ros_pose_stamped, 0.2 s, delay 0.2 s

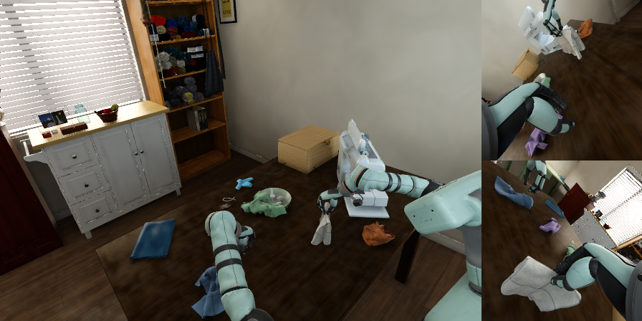R 624 -65 163, 8 5 -100, 83 55 9, 0, tips 12 30 105, 18 42 105, 3 43 106. L 669 270 143, 0 0 -100, -35 94 0, 20, tips 13 -23 104, 17 -56 105, 3 -55 105. Base. Camera 84 600 845, 77 -44 -47, -54 -84 -8
right_pose: {position: {x: 0.6245, y: -0.0653, z: 0.1630}, orientation: {x: 0.473, y: 0.880, z: 0.039, w: 0.024}}
right_gripper: {position: 0.0001}
right_thumb: {thumb_x: 0.0116, thumb_y: 0.0297, thumb_z: 0.1049}
right_index: {index_x: 0.0176, index_y: 0.0418, index_z: 0.1054}
right_middle: {middle_x: 0.0028, middle_y: 0.0429, middle_z: 0.1056}
left_pose: {position: {x: 0.6685, y: 0.2700, z: 0.1426}, orientation: {x: -0.176, y: 0.984, z: 0.001, w: 0.001}}
left_gripper: {position: 0.0204}
left_thumb: {thumb_x: 0.0131, thumb_y: -0.0225, thumb_z: 0.1042}
left_index: {index_x: 0.0175, index_y: -0.0556, index_z: 0.1050}
left_middle: {middle_x: 0.0031, middle_y: -0.0554, middle_z: 0.1054}
base: {forward: 0.0000, left: 0.0000, turn_left: 0.000}

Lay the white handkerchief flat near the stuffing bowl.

right_pose: {position: {x: 0.6266, y: -0.1029, z: 0.1602}, orientation: {x: 0.551, y: 0.833, z: 0.042, w: 0.033}}
right_gripper: {position: 0.0000}
right_thumb: {thumb_x: 0.0137, thumb_y: 0.0425, thumb_z: 0.1009}
right_index: {index_x: 0.0168, index_y: 0.0343, index_z: 0.1022}
right_middle: {middle_x: 0.0035, middle_y: 0.0389, middle_z: 0.1035}
left_gripper: {position: 0.0205}
left_thumb: {thumb_x: 0.0131, thumb_y: -0.0226, thumb_z: 0.1042}
left_index: {index_x: 0.0175, index_y: -0.0555, index_z: 0.1050}
left_middle: {middle_x: 0.0032, middle_y: -0.0559, middle_z: 0.1046}
base: {forward: 0.0001, left: -0.0001, turn_left: 0.000}
